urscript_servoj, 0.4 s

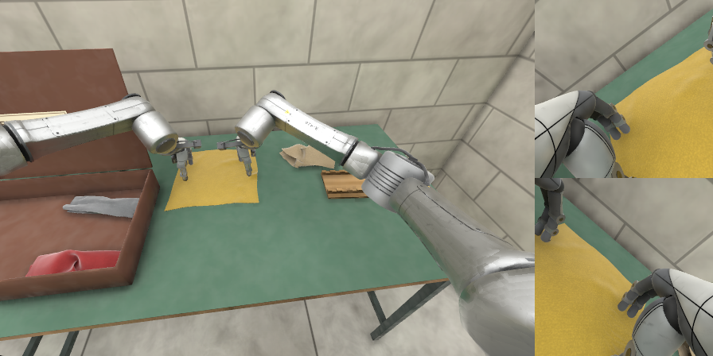R joints 64 25 -46 73 -143 75 -137, 743 -9 862, 0 -1 -100, 99 12 0, 60, tips 12 13 134, 26 89 135, 7 89 135, -11 43 71. L joints 76 50 -77 79 -122 58 -121, 746 184 861, 0 0 -100, -100 -6 0, 60, tips 12 -13 134, 26 -88 136, 7 -89 136, -11 -43 71. Torso joints 668. Base. Camera 136 -9 1373, 72 -9 -69, -12 -99 0
servoj([1.1153, 0.4422, -0.8065, 1.2799, -2.4967, 1.3075, -2.3941]) # right
rq_move(107) # right
set_thumb([0.012, 0.013, 0.134]) # right
set_index([0.026, 0.089, 0.135]) # right
set_middle([0.007, 0.089, 0.135]) # right
set_ring([-0.011, 0.043, 0.071]) # right
servoj([1.3194, 0.8753, -1.3391, 1.3835, -2.1320, 1.0152, -2.1113]) # left
rq_move(108) # left
set_thumb([0.012, -0.013, 0.134]) # left
set_index([0.026, -0.088, 0.136]) # left
set_middle([0.007, -0.089, 0.136]) # left
set_ring([-0.011, -0.043, 0.071]) # left
set_torso([0.668])
set_base([0.000, 0.000, 0.0000])

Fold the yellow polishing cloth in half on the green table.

servoj([1.1082, 0.4351, -0.8131, 1.2546, -2.5028, 1.2804, -2.4002]) # right
set_ring([-0.011, 0.044, 0.071]) # right
servoj([1.3100, 0.8533, -1.3425, 1.3501, -2.1409, 0.9972, -2.1169]) # left
